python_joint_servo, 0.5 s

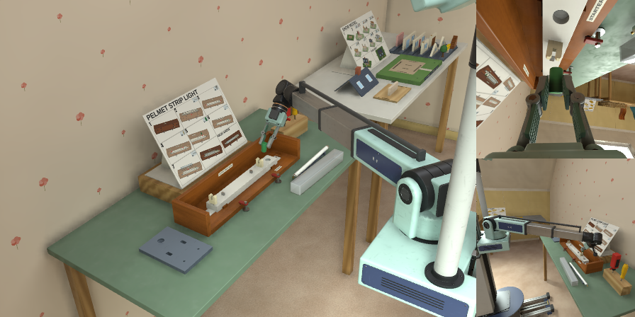R joints 32 87 196 198 39 -109 51, 772 -296 139, 1 71 -71, -98 -15 -16, 20. Torso joints 661. Base. Camera -223 1178 1107, 53 -68 -50, -81 -59 -5
arm.servo_j([0.565, 1.511, 0.196, 0.198, 0.688, -1.905, 0.891])
arm.gripper.move(0.020)
torso.move(0.661)
base.move(0.000, 0.000, 0.000)

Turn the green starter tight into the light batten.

arm.servo_j([0.592, 1.453, 0.214, 0.216, 0.651, -1.891, 1.028])
arm.gripper.move(0.000)
